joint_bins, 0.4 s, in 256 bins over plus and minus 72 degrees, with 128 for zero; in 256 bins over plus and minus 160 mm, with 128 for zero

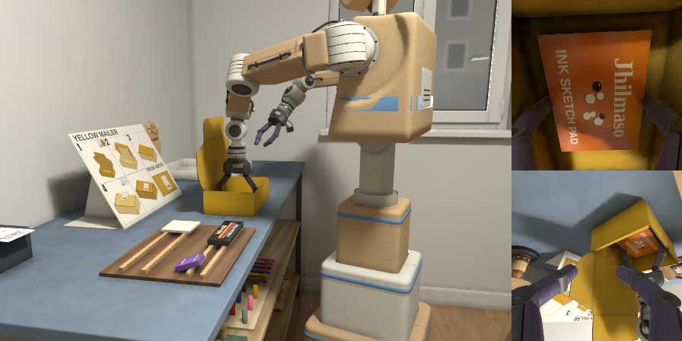R joints 83 47 -91 103 -43 -1 -9, 470 -142 190, 31 59 -74, -89 46 0, 44, tips 0 -30 146, 0 30 147. L joints 83 -3 -119 59 -61 7 -6, 428 102 22, 0 0 -100, 95 31 0, 99, tips 0 58 147, 0 -57 147. Torso joints 556. Base. Camera -266 1194 362, 49 -85 -18, -87 -50 -1

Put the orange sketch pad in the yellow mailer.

128 128 128 128 128 128 128 89 128 128 128 128 128 128 128 129 128 129 128 128 128 179 128 146 128 128 101 129 128 128 128 128
